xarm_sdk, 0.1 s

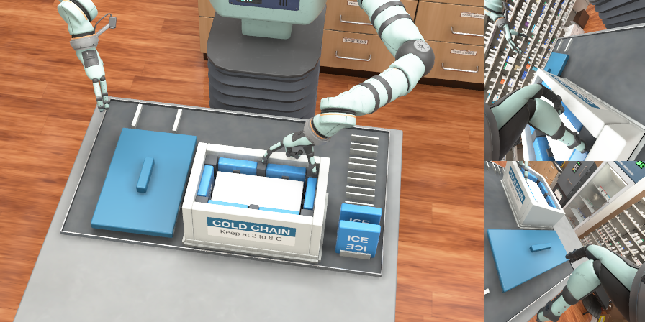R 454 -348 202, 0 0 -100, 90 43 0, 81, tips 13 -16 101, 17 93 103, 3 95 103. L 561 140 141, 21 6 -98, 18 98 10, 64, tips 10 5 105, 16 -29 61, 3 -113 98. Base. Camera 1768 199 1579, -64 -10 -76, -15 99 0
right.set_servo_cartesian([453.5, -347.9, 202.3, -179.9, 0.1, 115.5])
right.set_gripper_position(850)
right.move_thumb(12.7, -15.6, 100.6)
right.move_index(17.3, 92.9, 102.7)
right.move_middle(3.5, 94.5, 102.7)
left.set_servo_cartesian([561.2, 139.6, 140.6, 174.2, 11.2, 168.5])
left.set_gripper_position(670)
left.move_thumb(9.8, 5.1, 104.6)
left.move_index(16.4, -29.2, 60.8)
left.move_middle(2.9, -112.9, 97.9)
base.move(0.0, 0.0, 0.0)

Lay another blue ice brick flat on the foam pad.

right.set_servo_cartesian([453.5, -347.8, 202.4, -179.9, 0.1, 115.5])
right.move_thumb(12.5, -15.6, 100.6)
right.move_index(17.4, 94.4, 101.4)
right.move_middle(3.5, 94.6, 102.6)
left.set_servo_cartesian([561.6, 140.1, 155.4, 174.2, 11.2, 168.5])
left.set_gripper_position(672)
left.move_middle(3.0, -113.0, 97.9)
base.move(0.1, -0.2, 0.0)
